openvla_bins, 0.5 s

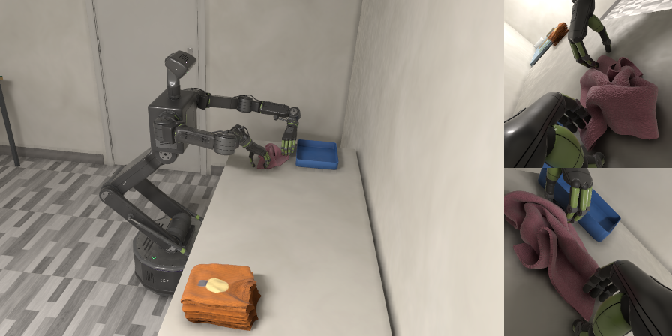R 38 -17 2221, 4 88 47, 100 -7 4, 41, tips 15 19 124, 21 75 125, 4 75 126, -12 75 122, -28 78 109. L 187 -88 2360, -3 95 32, 30 -29 91, 45, tips 15 -17 124, 21 -77 125, 4 -77 125, -12 -77 122, -28 -79 109. Base. Camera 1827, 4 -88 -47

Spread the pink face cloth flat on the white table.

129 128 128 128 128 128 62 129 140 127 128 122 127 128 124 127 128 124 128 128 123 128 128 129 127 129 127 129 67 129 115 126 127 136 127 128 132 127 128 133 128 128 133 128 128 128 128
